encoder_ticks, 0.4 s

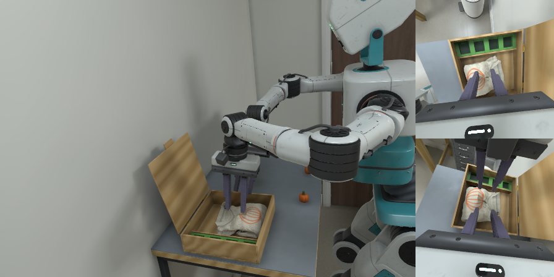R joints 92 -9 -96 74 -87 48 -13, 435 269 104, 8 58 -81, 99 5 14, 35. L joints 109 74 -107 113 -89 85 131, 427 364 103, 11 1 -99, 99 5 11, 35. Torso joints 308. Base. Camera 125 1075 609, 43 -84 -34, -90 -40 -14
3092,1950,958,2887,1062,2600,1897,35,3293,2885,828,3331,1041,3011,3542,35,308,0,0,2048

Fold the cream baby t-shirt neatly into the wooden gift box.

3094,1944,945,2913,1045,2593,1937,35,3283,2914,825,3374,1025,3005,3560,35,308,0,0,2048
